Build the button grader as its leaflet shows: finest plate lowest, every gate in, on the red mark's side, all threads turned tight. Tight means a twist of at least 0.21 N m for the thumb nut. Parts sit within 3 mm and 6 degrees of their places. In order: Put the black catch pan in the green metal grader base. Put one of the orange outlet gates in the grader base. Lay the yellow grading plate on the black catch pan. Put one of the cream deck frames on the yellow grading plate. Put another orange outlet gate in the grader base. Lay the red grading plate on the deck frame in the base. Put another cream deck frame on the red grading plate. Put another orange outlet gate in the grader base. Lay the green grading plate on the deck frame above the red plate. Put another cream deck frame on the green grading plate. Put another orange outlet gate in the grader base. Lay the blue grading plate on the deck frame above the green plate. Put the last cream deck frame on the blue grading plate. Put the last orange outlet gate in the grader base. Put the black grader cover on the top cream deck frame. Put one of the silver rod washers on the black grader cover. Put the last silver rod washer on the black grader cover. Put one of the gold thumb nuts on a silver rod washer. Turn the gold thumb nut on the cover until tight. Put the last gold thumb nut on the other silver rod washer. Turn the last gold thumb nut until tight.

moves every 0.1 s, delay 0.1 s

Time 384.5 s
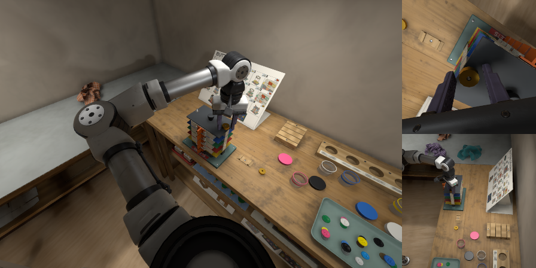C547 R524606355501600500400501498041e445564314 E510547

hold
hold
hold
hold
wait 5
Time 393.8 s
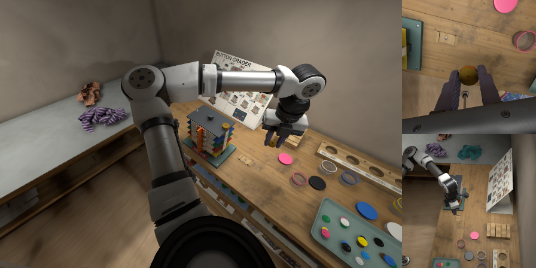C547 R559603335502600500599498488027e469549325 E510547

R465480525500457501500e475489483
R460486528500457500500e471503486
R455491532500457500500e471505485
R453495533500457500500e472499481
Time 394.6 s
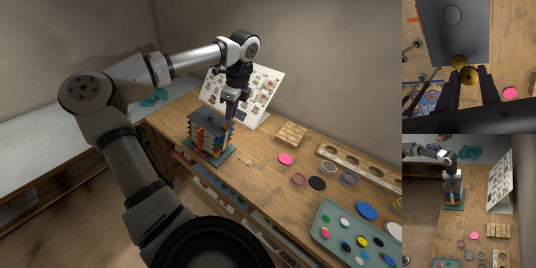C547 R522594361501600500542500591027e448545310 E510547

R452494533500458501500
R453494533500458501500
R456497531500460500500
R470504521501473500500
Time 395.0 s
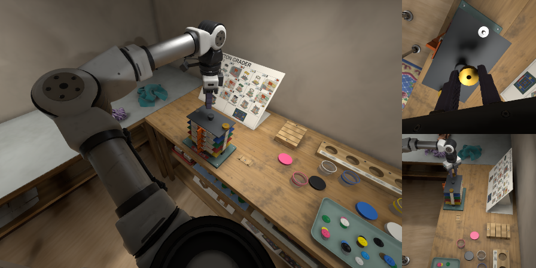C547 R503592375501600500482501598027e446542306 E510547

R486511510501488501500
R496511503500496501500
R499508501
hold
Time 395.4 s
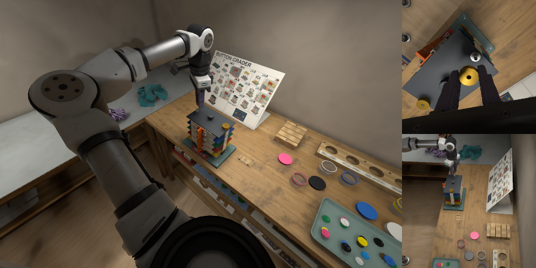C547 R499596378501600500471500596027e445543306 E510547

R500501500501500500500
hold
hold
R500500500
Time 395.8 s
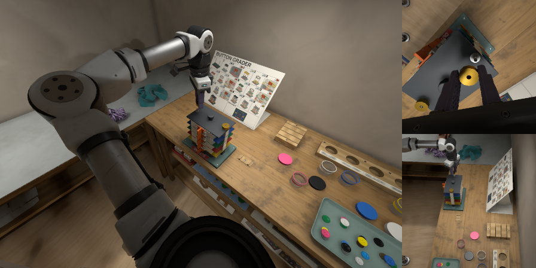C547 R499597378501600501471499596027e445543305 E510547

hold
R500501500
R497503503
R494507506
R493511506
R495512505e498510504
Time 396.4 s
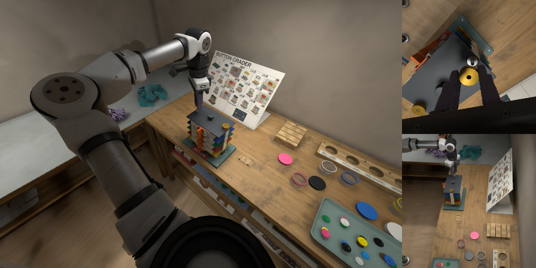C547 R497599380501600501471500596027e444544306 E510547

R497508503
hold
hold
hold
R500501500
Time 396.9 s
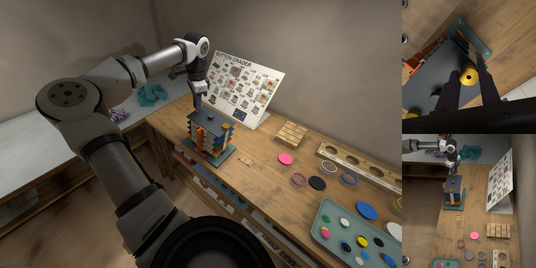C547 R496601380501600501471499596027e444546307 E510547

R500504500
R500506500
R500506500
R500505500
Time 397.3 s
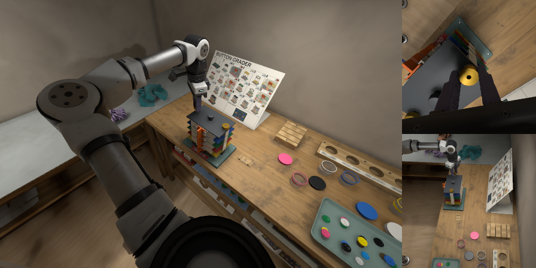C547 R496603380501600501470499596027e443547307 E510547

R501505500
R501504500
R500503500
R500501500500500500500
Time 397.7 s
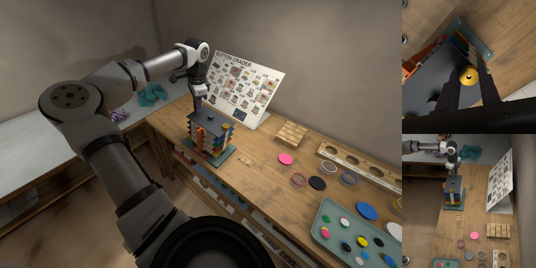C547 R496605380501600501470500596027e443548307 E510547

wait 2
R500501500500524500500
R500501500500548500500
R500501500500558500500
R500501500500559500500
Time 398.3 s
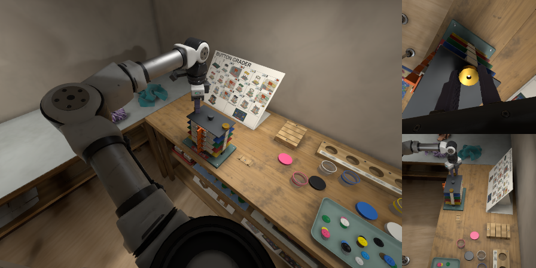C547 R496605380501600501513499599027e442551308 E510547

R500501500500560500500
R500501500500559500500
R500501500500559500500
R501501500500560500500
